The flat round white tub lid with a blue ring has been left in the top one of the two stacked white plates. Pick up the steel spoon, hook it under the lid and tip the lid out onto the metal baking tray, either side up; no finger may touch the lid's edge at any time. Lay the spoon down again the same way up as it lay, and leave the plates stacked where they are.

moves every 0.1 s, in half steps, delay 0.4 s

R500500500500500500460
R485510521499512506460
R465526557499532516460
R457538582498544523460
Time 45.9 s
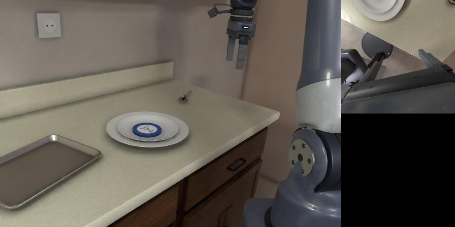C522 R551545476500600501494499600110e568475394

R456540588498548525462
R456540590502550524500
R461538592504550522500
R463540595508552523500
R468538597510552523500
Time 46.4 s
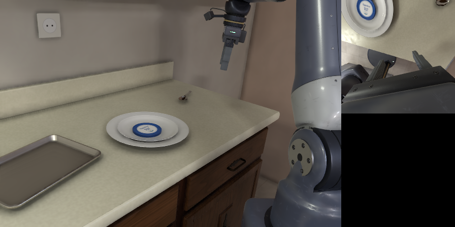C522 R544551489488599500519502598075e567479405

R472538598512554520500
R476540599514556520500
R478540597515556520500
R484540596519556515500
R487540593520558513500
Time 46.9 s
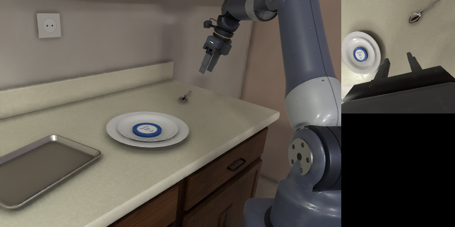C522 R533562515471594515561506579050e565492423

R491540591520558511500
R494538584522558509500
R497538580523556504500
R496538572525554502500
R497540565524550500500
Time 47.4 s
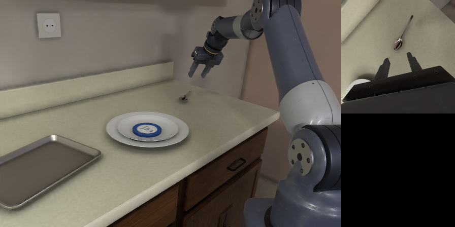C522 R528574541473585544592510538050e561504434

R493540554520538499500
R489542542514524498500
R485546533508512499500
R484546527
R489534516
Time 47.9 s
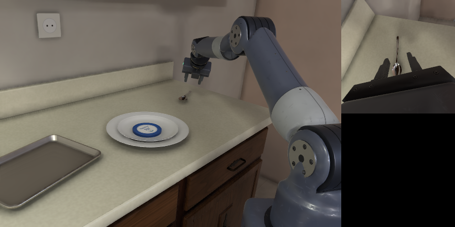C522 R527586562498574568599510492050e553520442

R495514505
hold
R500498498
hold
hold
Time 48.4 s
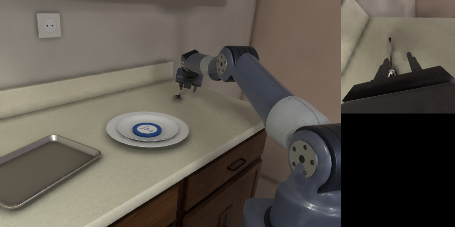C522 R524597569504570571598510484050e548540448

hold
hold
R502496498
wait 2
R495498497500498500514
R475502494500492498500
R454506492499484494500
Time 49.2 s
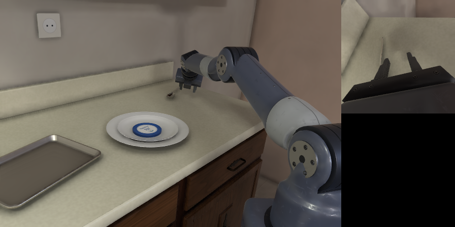C522 R524597569504570571598510485050e548540449

R443510489499480492500
R443510489501480494500
R441508490502480498500
R447508489500482500500
R466504491500488500500
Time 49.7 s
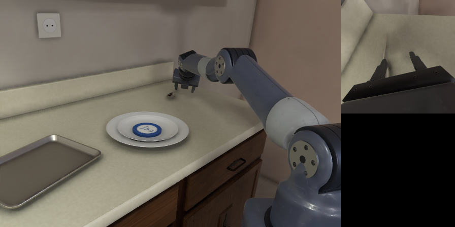C522 R518597568501571571599508491064e546542448

hold
hold
hold
hold
R501508496500500498491
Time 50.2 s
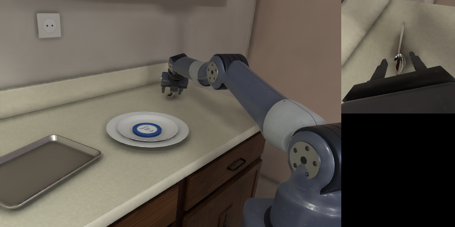C522 R504600566491571570600505507064e541545447

R501516494499500496500
R501520494501500496500
R503516493
R501508496
R501502496
hold
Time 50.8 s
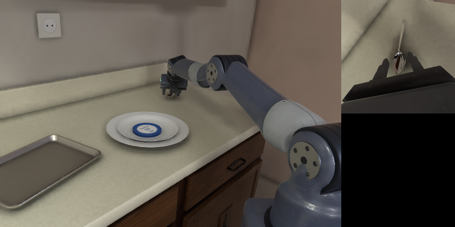C522 R504602566492571570600503507055e541546447

R501502496498500500480
hold
hold
hold
hold
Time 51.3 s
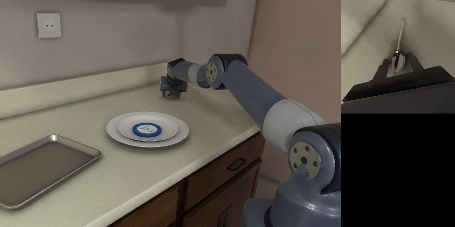C522 R505604565493570571600503508055e541545447

R498502498
hold
hold
hold
R508484488500510500500
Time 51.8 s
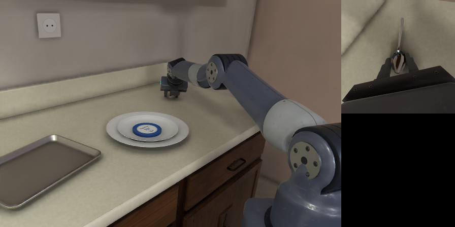C522 R505604565493570571600502507040e541545447

R521468478500520500500
R531466468500530500500
R540484461500540500500
R543494454500546500500
R545496452500546500500
R544498450500548498500
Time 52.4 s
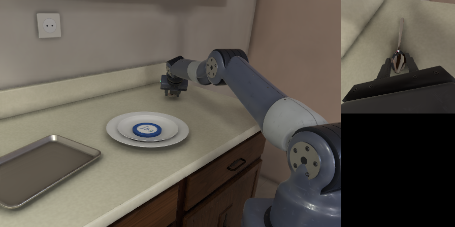C522 R507601563498570571600502500040e540540446

R542498448500548498500
R542498448500546500500
R544498446500548500500
R540498447500548500500
R537498445500546500500
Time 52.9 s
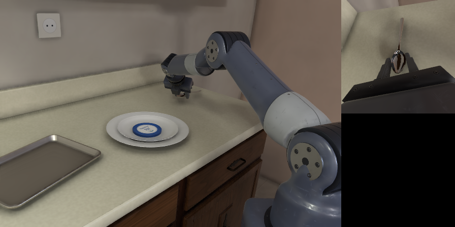C522 R518599551526571566592503460040e538530441

R536500447500544498500
R531502454500540498500
R521510466498528500500
R516512475500520500500
R513514480500516500500
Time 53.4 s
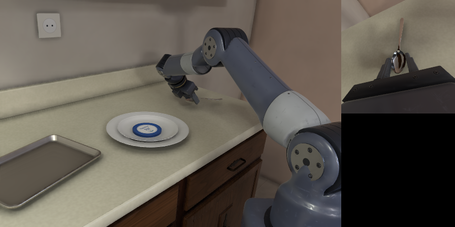C522 R528599539550571551569503428040e536527439

R511516482500514500500
R506510489
R503500495500502500500
hold
hold
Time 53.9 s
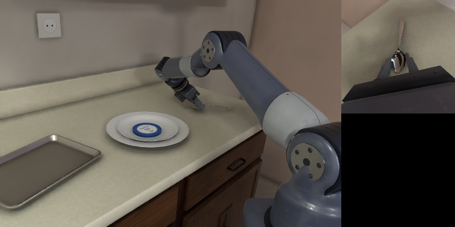C522 R535602529563571533544503410040e535530440

R500498498500500500518
hold
hold
hold
R502498498500500502500
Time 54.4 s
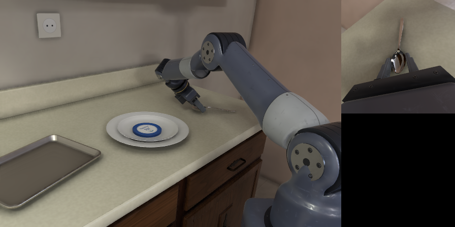C522 R536604528564571531541503409040e535531440

R510490500495504517500
R520480501490506534500
R529476501487508545500
R531480501484510551497
R533484503483512558500
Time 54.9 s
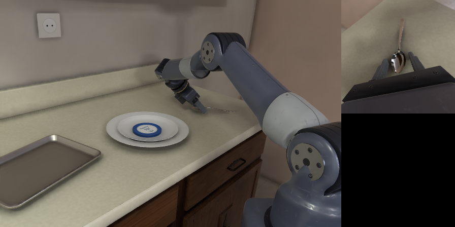C522 R536604528563571531541503409058e535530440

R535484502484512560494
R535488502481512558500
R531492503483512558495
R531498503483512558500
R533500501483510556500
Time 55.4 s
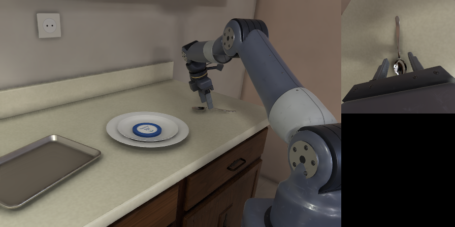C522 R543599529530594516532506405055e550521442

R526504500486508549500
R520504501489508540500
R512504500494506523500
hold
hold
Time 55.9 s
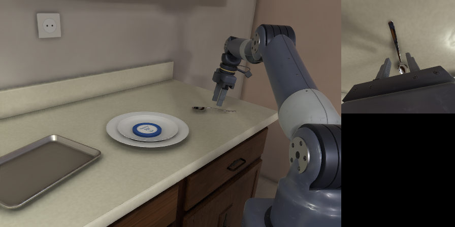C522 R552598530478598498519503402044e570526448

hold
R500498498
hold
R500500498500500500487
R499504496
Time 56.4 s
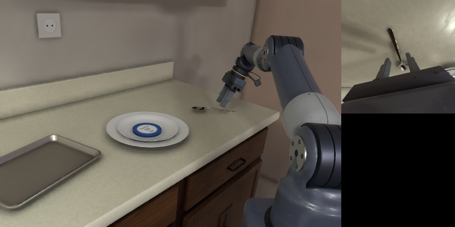C522 R555599530460591495514501401044e577531450

R497508496
R498506498
R498508498
R500508498
R499508496
R499506496
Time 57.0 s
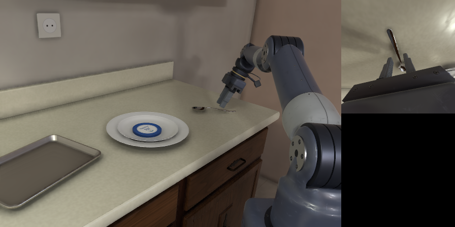C522 R555600530460591494514500401031e577531450

R500506498
R500508498
R500510498
R500508498
R498508498
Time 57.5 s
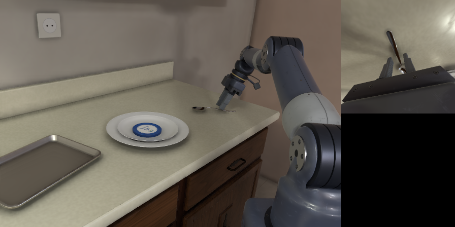C522 R555602530460591495514500401031e577532450

R498508498500502500500
R500510498
R500508498500500500500
R500498498
hold
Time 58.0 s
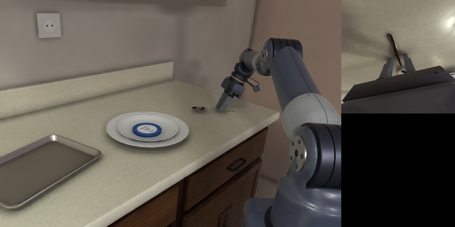C522 R555605530460591494514500401031e577533451

hold
hold
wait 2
R500498498500500500493
R500496498
R500496498500498500493
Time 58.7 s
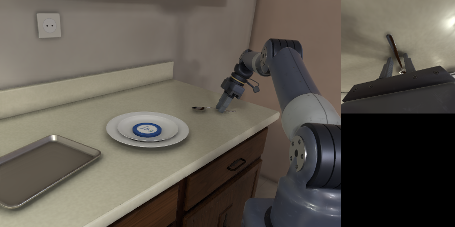C522 R555605530460591494514500401031e577533451

R500498498500498500493
R500500498500500500493
R500498498500500500493
R500498498500500500495
R500498498500500500497
hold
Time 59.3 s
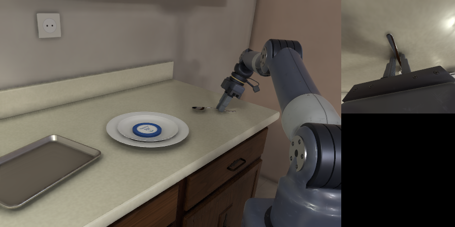C522 R555605530460591494515500401017e577534451

R500498498500500500497
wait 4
R498500498
hold
hold
hold
R497472492502500498500
R494446487501502496500
R485430468501504494500
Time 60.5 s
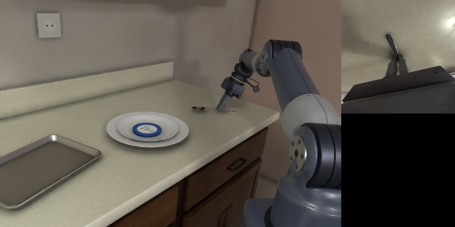C522 R555605530460591494514500401009e577534451

R477434449500508490500
R470434432502510486500
R465444423501510482500
R459454416501512480500
R456468410501512480500
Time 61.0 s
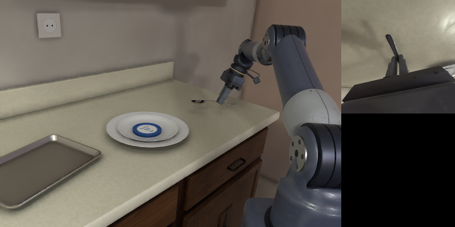C522 R553594526463593495512500401009e576524447

R456476410501512480500
R456480410499512480500
R454480408497512480500
R452482409497512480500
R456490416499512480500
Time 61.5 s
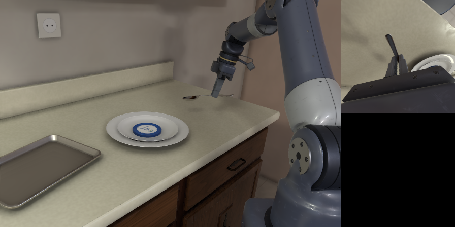C522 R543582504480598500501501400009e567496428

R461502427499510482500
R465518439498508486500
R474530452496506490500
R485522472497504494500
hold
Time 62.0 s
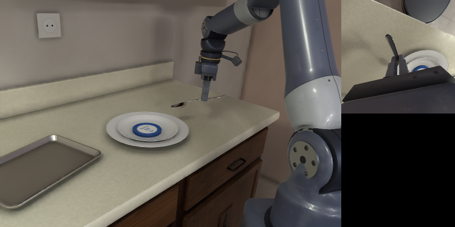C522 R531578480499600501490501401009e559483410

hold
hold
hold
hold
R500500500
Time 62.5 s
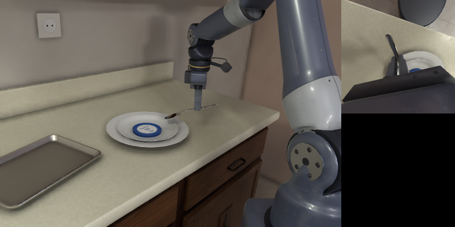C522 R526583472505600500485500401009e554482406

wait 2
R502498500
hold
R500500498
R495512497
R491524497500500498500
R489528498
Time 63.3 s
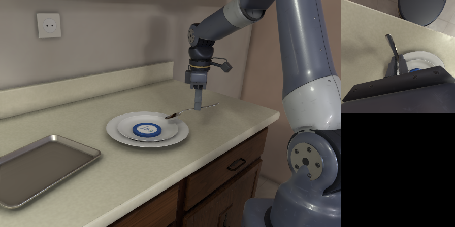C522 R526583472505600499486500401009e555483407

R489528498
R488526492503500506500
R488522488502500514500
R492518487503500520500
R494516491504500522500
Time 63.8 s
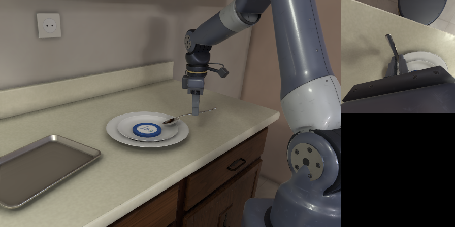C522 R524588472506600499486500401009e553484408

R494516491503500520500
R494518491503500518500
R497510494502500512500
R500502498
hold
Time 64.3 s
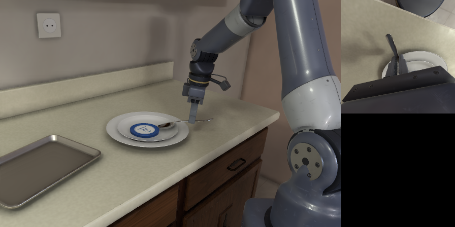C522 R522594469491600502486500401009e554484408

hold
R496500490
R493500485
R494498489
R497498494
R497498496
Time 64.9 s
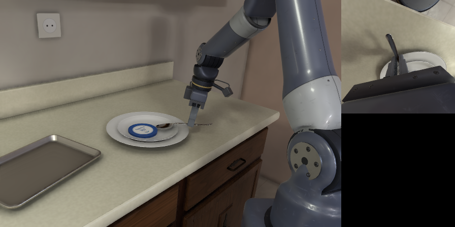C522 R521596468485599503486500401009e556483408

R497498496
hold
hold
hold
R498500498
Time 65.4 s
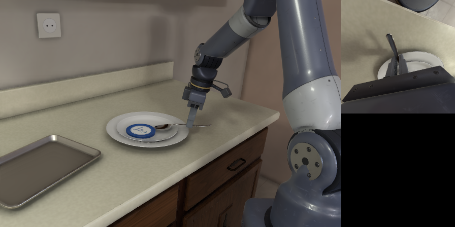C522 R520596466485599503485500401009e555483407

hold
hold
hold
R497492496
R495484495
R495476495
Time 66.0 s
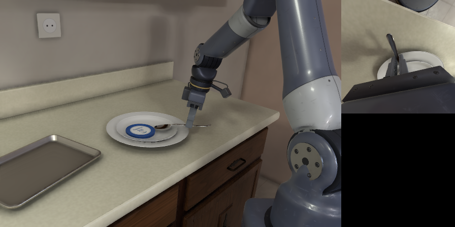C522 R519596466485599503485500401009e555483407

R495472495
R493472495
R491472495
R488472492
R487472494498496502500
R487476506498484500500
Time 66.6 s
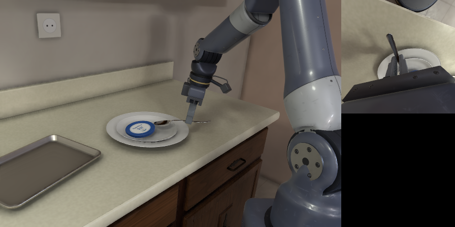C522 R519592465485599503485501401009e556481404

R487484520500470500500
R489496528501462504500
R489504530499462508500
R484510525499466516500
R478512516496472523500
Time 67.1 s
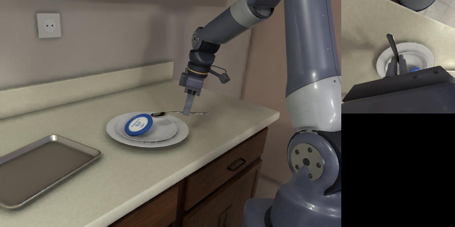C522 R516584465484599502490500401009e556480402

R473514511494474527500
R471516509493476530500
R471520509491478530500
R471522507489480530500
R469520509490476526500
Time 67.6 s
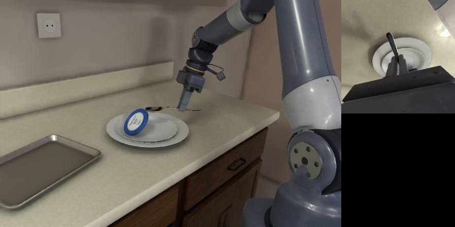C522 R512585472473596494522500402009e555484410

R469516511491474520500
R476510504494484511500
R485502496
R491496493500500502500
R493498493
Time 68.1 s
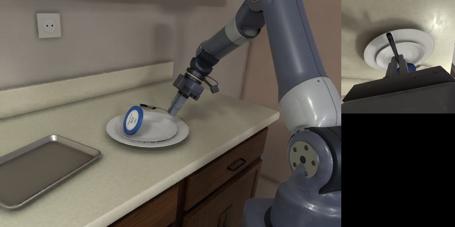C522 R503591475452585477543500410009e555494423

R495500495
R495502495
R497504496
hold
hold
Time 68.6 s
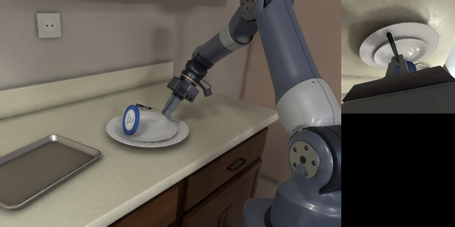C522 R499592475449581471550500413009e553498426

hold
R504500501
R509500503502500498500
R515496506505500493500
R522494510506500489500
R525496514509500482500
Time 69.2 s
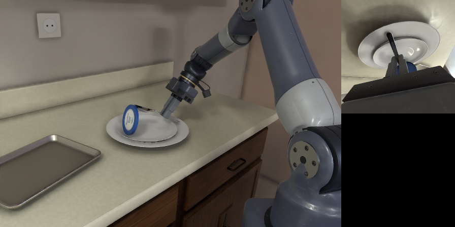C522 R498593474449581471550500413009e552498426

R526498512512500478500
R523504504514500475500
R518512499516500473500
R510510498516500473500
R504504497516500473500
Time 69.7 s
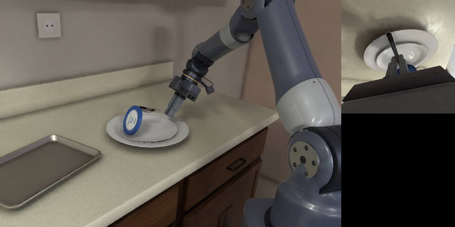C522 R503593477457587475549500413009e553497425

R497500496514500475500
R491500493512500478500
R488500490511500480500
R484500489510500484500
R480502487506500489500
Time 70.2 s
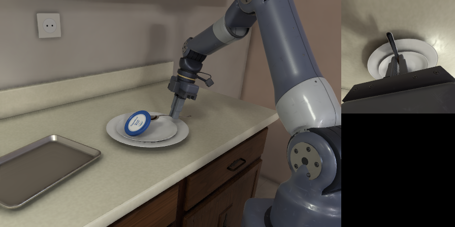C522 R507595478479597488549500413009e549493420

R479504485505500493500
R482506487
R484506489
R491506493495500505500
R495504497494500511500
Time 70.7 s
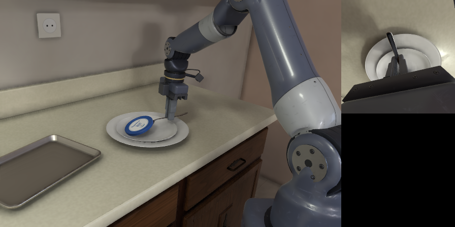C522 R503595476496600498549500413009e543493416

R502504500492500515500
R504504499491500518500
R504500501489500520500
R504492501489500520500
R504484501489500520500
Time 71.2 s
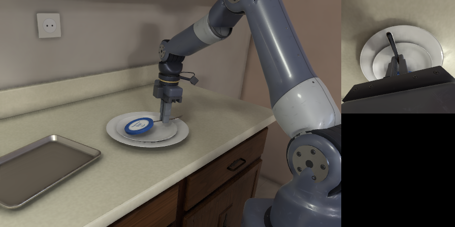C522 R499597473494600497549500413009e541493416

R504478501489500518500
R504484501494500511500
hold
hold
hold
